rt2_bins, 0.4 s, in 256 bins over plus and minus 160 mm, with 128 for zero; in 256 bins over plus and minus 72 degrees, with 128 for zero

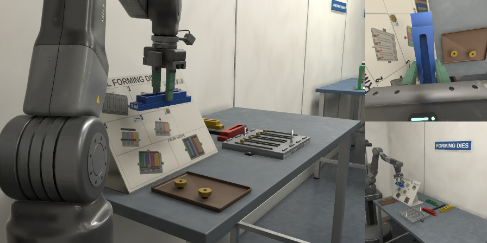R 493 266 222, 0 8 -100, 6 -99 -8, 36. Base. Camera -165 -471 358, 69 69 -21, 71 -70 0

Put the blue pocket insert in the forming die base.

0 120 89 70 128 128 128 195 128 128 128
